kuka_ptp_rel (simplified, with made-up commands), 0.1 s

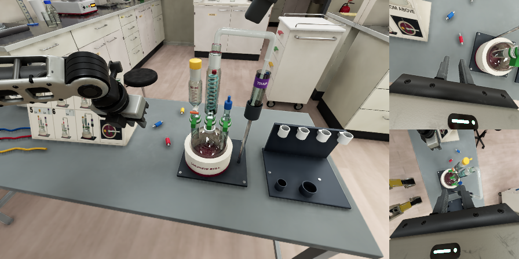R joints 127 31 -79 101 110 -86 -14, 398 -29 491, 39 34 -85, 91 -4 41, 30. L joints 99 60 -101 121 67 -71 64, 471 225 203, 47 -2 -88, -3 -100 0, 24. Torso joints 395. Base. Head 8 42. Camera 123 12 515, 74 10 -67, 14 -99 0

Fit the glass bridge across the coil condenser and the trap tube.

END
